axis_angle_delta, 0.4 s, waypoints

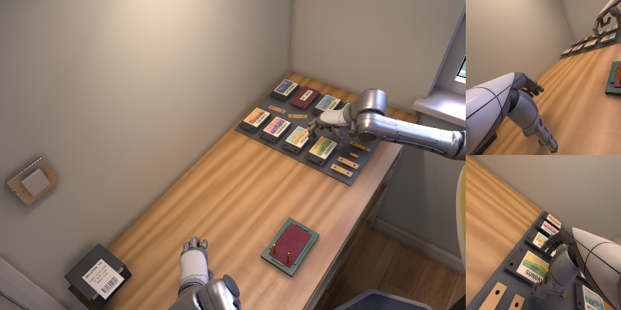R 396 -437 62, 2 -1 -100, 94 -33 2, 75, tips 11 6 134, 26 96 136, 6 97 135, -11 43 72. L 611 86 67, 5 -33 -94, -53 79 -31, 104, tips 9 10 133, 25 -112 135, 6 -113 135, -11 -113 131. Base. Camera 342 416 956, 28 -60 -75, -94 -33 -9

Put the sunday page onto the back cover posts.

right position: 0.4 0.0 -3.2; rotation: 0.03 0.12 0.99 0.5; gripper: 7.5; thumb: 0.0 -0.1 0.0; index: 0.0 0.0 0.0; ring: 0.0 0.1 0.0
left position: 0.0 0.0 0.0
